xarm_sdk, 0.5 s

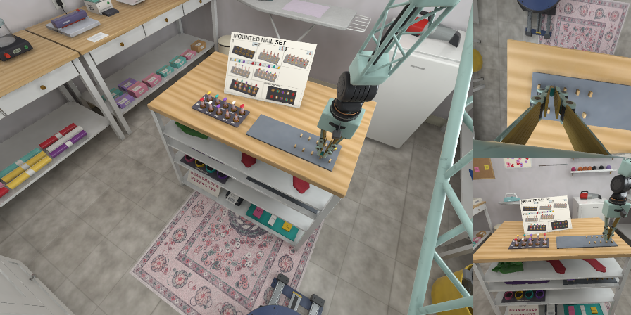R 723 235 55, 11 0 -99, -1 100 0, 11. Camera 45 249 777, 51 31 -80, 51 -86 0
arm.set_servo_cartesian([723.4, 235.0, 54.9, 179.9, 6.2, -179.6])
arm.set_gripper_position(52)

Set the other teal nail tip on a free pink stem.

arm.set_servo_cartesian([724.4, 316.4, 116.8, 179.9, 6.0, -179.6])
arm.set_gripper_position(0)
